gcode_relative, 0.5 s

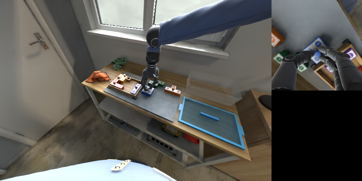R 647 47 66, 0 0 -100, -52 86 0, 9, tips 0 -17 176, 15 14 178, -15 15 178. Camera 135 17 545, 68 18 -71, 25 -97 0

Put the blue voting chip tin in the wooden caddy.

G91 G1 X-0.6 Y0.5 Z35.3 A0.0 B0.0 C0.0 S0.0
